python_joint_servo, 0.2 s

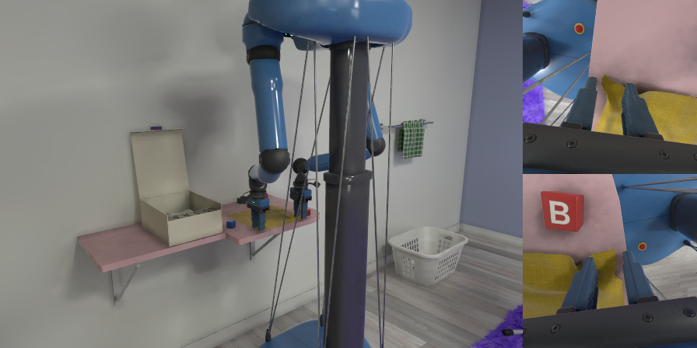R joints -44 -25 104 0 -79 -46, 228 -86 24, 0 0 -100, -100 0 0, 33. L joints -26 -29 107 0 -77 -64, 233 148 23, 0 0 -100, 100 0 0, 33. Torso joints 824. Base. Camera -951 1022 556, 78 -59 -21, -61 -80 -1
right.servo_j([-0.760, -0.433, 1.820, -0.008, -1.377, -0.808])
right.gripper.move(0.033)
left.servo_j([-0.454, -0.513, 1.865, -0.008, -1.340, -1.111])
left.gripper.move(0.033)
torso.move(0.824)
base.move(0.000, 0.000, 0.000)

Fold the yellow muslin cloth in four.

right.servo_j([-0.760, -0.426, 1.796, -0.009, -1.358, -0.809])
left.servo_j([-0.448, -0.506, 1.840, -0.007, -1.325, -1.117])
